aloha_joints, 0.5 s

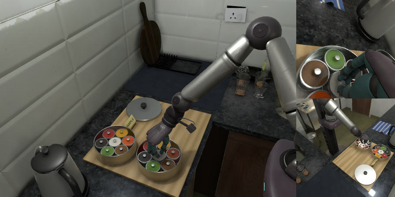R joints 41 51 39 104 16 19 -86, 537 22 71, 0 0 -100, 58 81 0, 6, tips 15 35 124, 24 55 126, 6 56 125, -10 43 55, -22 42 51. Torso joints 742. Base. Camera 267 593 834, 37 -70 -61, -90 -44 -5
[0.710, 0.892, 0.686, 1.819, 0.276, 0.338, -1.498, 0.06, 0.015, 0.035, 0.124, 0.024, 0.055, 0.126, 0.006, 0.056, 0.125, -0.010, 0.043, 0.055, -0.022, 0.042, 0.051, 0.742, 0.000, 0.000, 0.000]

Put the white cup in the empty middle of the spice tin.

[0.720, 0.813, 0.679, 1.805, 0.302, 0.385, -1.435, 0.47, 0.015, 0.017, 0.124, 0.024, 0.077, 0.126, 0.006, 0.077, 0.125, -0.010, 0.042, 0.061, -0.022, 0.041, 0.055, 0.742, 0.000, 0.000, 0.000]
